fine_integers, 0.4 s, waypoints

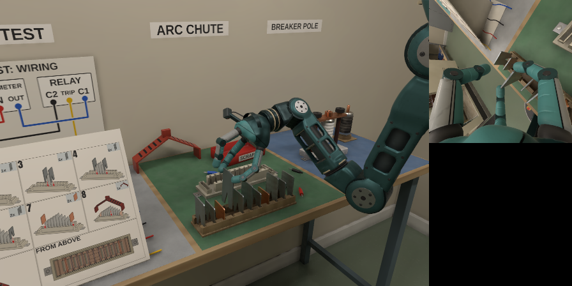R 448 185 1009, 28 65 -71, -28 -65 -71, 51, tips 0 -30 150, 31 18 152, -31 18 152. Base. Camera 41 744 1361, 57 -73 -38, -79 -62 -1
44818,18503,100872,-23161,4752,-1978,5071,0,-2971,15041,3086,1782,15197,-3084,1781,15198,0,0,0

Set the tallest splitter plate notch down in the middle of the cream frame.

50089,12509,103384,-23167,4750,-1951,3597,0,-3005,15047,2092,1243,14870,-2076,1234,14863,-1,0,-3
